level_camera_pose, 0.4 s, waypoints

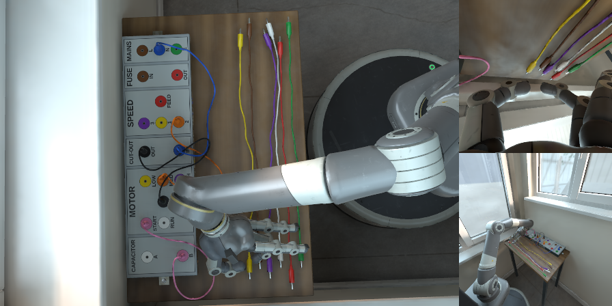R 28 1320 -94, 39 78 -49, 88 -17 43, 17, tips 0 -21 158, 30 123 159, 0 19 160, -30 124 157. Base. Camera 1373, -1 99 12, 100 1 0
R507830226539578451588483543017t500500500i500500500m500500500r500500500 B500500500

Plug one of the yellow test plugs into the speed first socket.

R507841226537582456589482543019i500503497
